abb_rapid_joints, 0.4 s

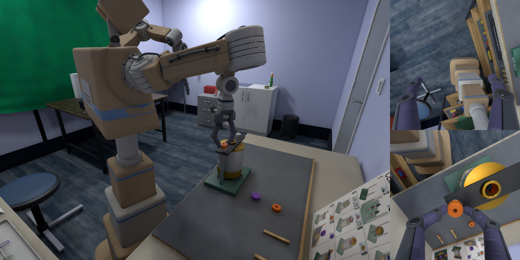R joints 122 61 -124 133 -76 7 164, 281 -364 236, 0 0 -100, 99 -11 0, 27, tips 0 -22 146, 0 22 147. L joints 129 10 -120 90 -68 38 -102, 411 148 353, 0 0 -100, 0 -100 0, 126, tips 0 75 146, 0 -74 147. Torso joints 604. Base. Camera -229 -866 590, 55 74 -38, 81 -59 0
T_ROB_R: MoveAbsJ [121.8,61.4,-123.9,132.9,-76.1,6.7,164.5], vmax, fine, tool0;
T_ROB_R: g_MoveTo 27.1;
T_ROB_R: Set_thumb [0.0,-21.7,145.6];
T_ROB_R: Set_index [0.0,22.1,146.8];
T_ROB_L: MoveAbsJ [128.6,9.8,-119.7,90.0,-68.0,37.5,-102.4], vmax, fine, tool0;
T_ROB_L: g_MoveTo 126.1;
T_ROB_L: Set_thumb [0.0,74.6,146.0];
T_ROB_L: Set_index [0.0,-74.1,146.5];
Set_torso [604.1];
Set_base [0.0,0.0,0.0];

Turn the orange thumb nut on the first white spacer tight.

T_ROB_R: MoveAbsJ [123.5,60.9,-126.3,132.8,-74.7,6.8,117.9], vmax, fine, tool0;
T_ROB_R: g_MoveTo 36.6;
T_ROB_R: Set_thumb [0.0,-27.0,145.6];
T_ROB_R: Set_index [0.0,26.5,146.8];
T_ROB_L: MoveAbsJ [128.6,9.7,-119.7,89.8,-68.0,37.6,-102.5], vmax, fine, tool0;
